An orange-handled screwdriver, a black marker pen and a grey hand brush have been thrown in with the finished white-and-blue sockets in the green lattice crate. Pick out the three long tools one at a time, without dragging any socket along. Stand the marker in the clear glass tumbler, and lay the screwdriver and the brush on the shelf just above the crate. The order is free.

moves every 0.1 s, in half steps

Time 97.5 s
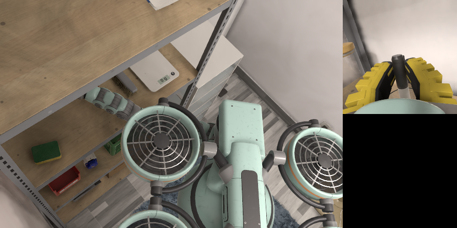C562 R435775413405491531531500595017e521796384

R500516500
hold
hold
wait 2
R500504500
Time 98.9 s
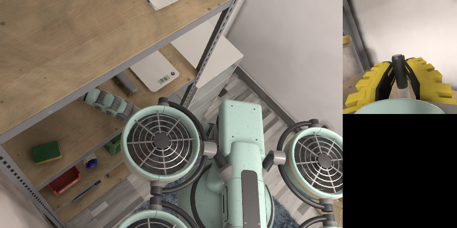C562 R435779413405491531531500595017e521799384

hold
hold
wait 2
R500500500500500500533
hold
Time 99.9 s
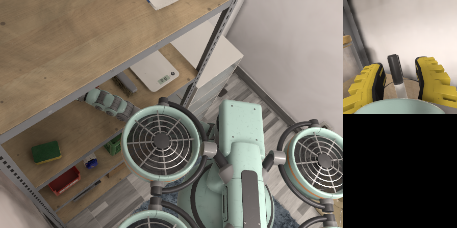C562 R435779413405491531531500595049e521799384

hold
hold
R500498500
R516492495
R536482488
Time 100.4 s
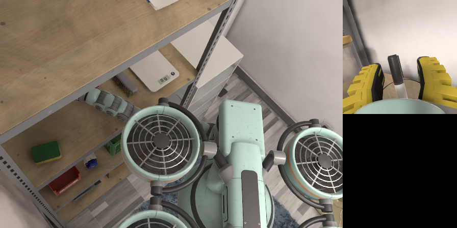C562 R435779412405491531531500595049e522799384

R557472479
R568460471499498497500
R565456456498496487500
R552458435496490477500
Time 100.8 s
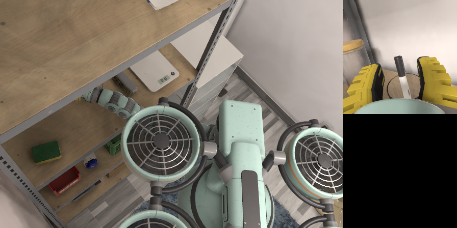C562 R447773408405493530530500595049e527803378

R535472412493486471500e503456433
R525492402491482470500
R516504392491480470500
R513510389492480473500
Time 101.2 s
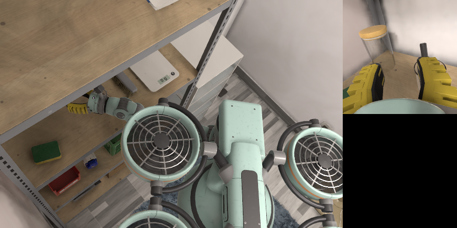C562 R454770388403515518519499598049e528795365

R514506387493480480500
R514508387493480484500
R516504388494478490500
R520498390494478494500
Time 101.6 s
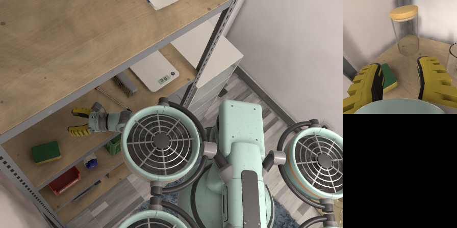C562 R457771365403526504505503600049e529792352

R524496390494478499500
R526492391495480502500
R525490400493480505500
R526486412494482506500
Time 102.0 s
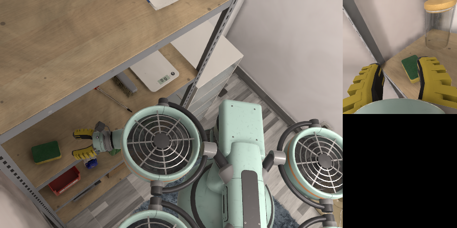C562 R462770344404525489490507599049e533792339

R522488430494486506500
R517490448497490505500
R508496473498494504500
R504498489
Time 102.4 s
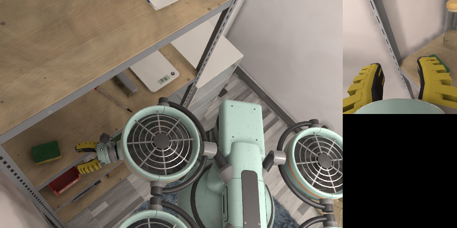C562 R466768333404521481482509598049e537792333

hold
hold
R499500502
hold
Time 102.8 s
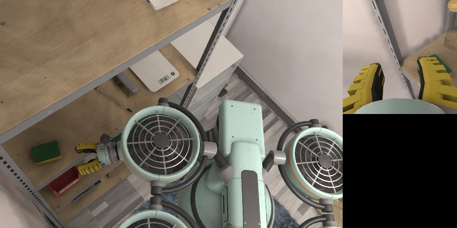C562 R466768332404520480482509598049e537792332

hold
R499500502
hold
hold
hold
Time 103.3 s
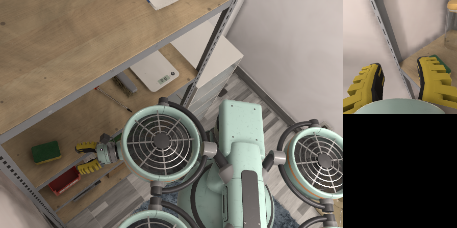C562 R466768333404520480482509598049e537792333

hold
hold
hold
hold
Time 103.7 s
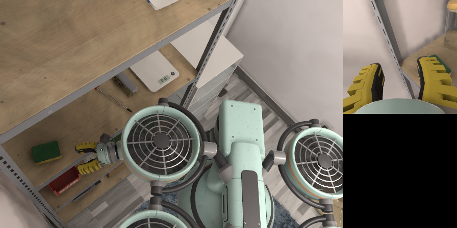C562 R466768333404520480482509598049e537792333

hold
hold
hold
hold
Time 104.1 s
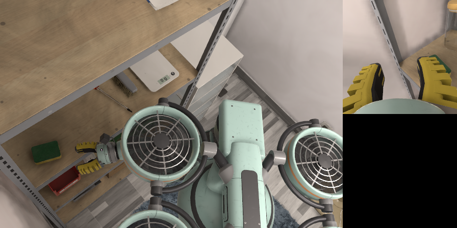C562 R466768333404520480482509598049e537792333

done
